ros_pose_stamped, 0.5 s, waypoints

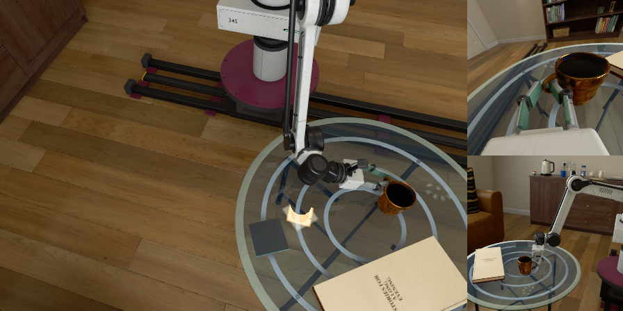R 569 497 54, -29 91 -28, 95 30 0, 16. Base. Camera 1132 196 954, -49 -17 -86, -29 96 -3
pose: {position: {x: 0.5691, y: 0.4966, z: 0.0537}, orientation: {x: -0.473, y: -0.646, z: -0.352, w: 0.485}}
gripper: {position: 0.0156}
base: {forward: 0.0000, left: 0.0000, turn_left: 0.000}

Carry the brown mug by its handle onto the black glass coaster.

pose: {position: {x: 0.5691, y: 0.4969, z: 0.0995}, orientation: {x: -0.470, y: -0.645, z: -0.356, w: 0.485}}
gripper: {position: 0.0000}
base: {forward: 0.0000, left: 0.0002, turn_left: 0.000}
